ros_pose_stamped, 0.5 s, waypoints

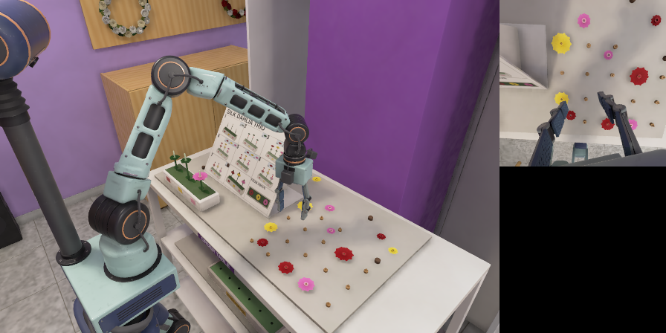R 500 -141 129, 0 1 -100, 27 -96 -1, 70. Base. Camera -136 -698 819, 55 65 -53, 75 -66 -4
pose: {position: {x: 0.4996, y: -0.1413, z: 0.1292}, orientation: {x: -0.991, y: -0.135, z: 0.000, w: 0.004}}
gripper: {position: 0.0702}
base: {forward: 0.0000, left: 0.0000, turn_left: 0.000}

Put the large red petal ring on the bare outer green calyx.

pose: {position: {x: 0.5454, y: -0.3027, z: 0.0756}, orientation: {x: -0.991, y: -0.134, z: -0.003, w: 0.001}}
